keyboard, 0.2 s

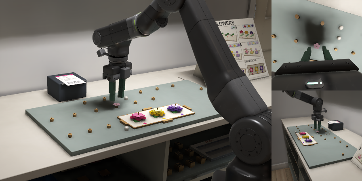R -42 536 1423, 0 100 -1, 60 0 80, 40. Base. Camera 597, 2 34 94, 100 -5 0

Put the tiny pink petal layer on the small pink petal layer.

> f10
